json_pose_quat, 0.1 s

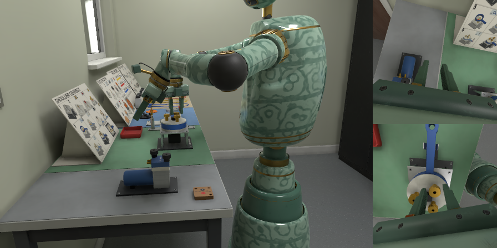R 436 -4 965, 0 0 -100, -83 -55 0, 35. L 477 347 1038, 56 13 -82, 24 -97 0, 28. Base. Camera 115 1210 1268, 21 -94 -28, -98 -21 -3
{"right": {"position": [0.436, -0.004, 0.965], "rotation": [0.001, -0.882, 0.472, 0.000], "gripper": 0.035}, "left": {"position": [0.477, 0.347, 1.038], "rotation": [0.033, -0.947, -0.115, -0.297], "gripper": 0.028}, "base": [0.000, 0.000, 0.000]}

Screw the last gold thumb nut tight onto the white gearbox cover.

{"right": {"position": [0.436, -0.003, 0.965], "rotation": [0.001, -0.967, 0.253, -0.001]}}
